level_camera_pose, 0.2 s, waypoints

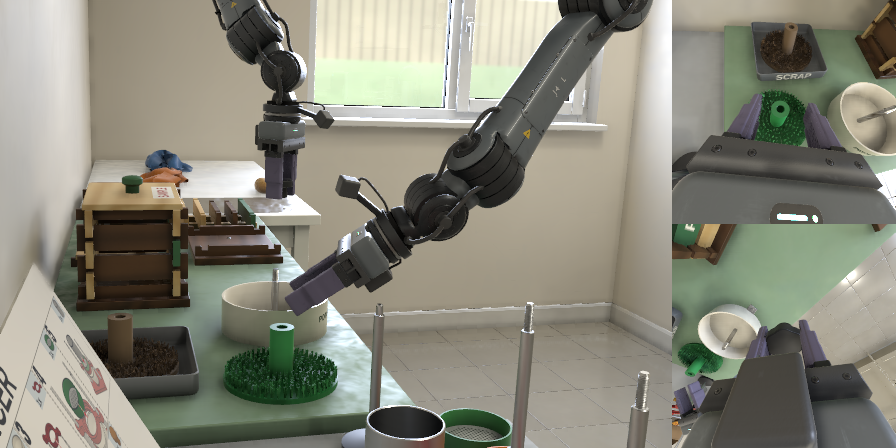R -90 218 1382, 0 100 0, 37 0 93, 42. L -35 291 984, -81 59 2, 3 0 100, 60. Base. Camera 1231, 1 20 98, 100 -4 0
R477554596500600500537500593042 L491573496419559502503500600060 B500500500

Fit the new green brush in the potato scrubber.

R477554595500600500537500593032 L494578496419559502503500600060
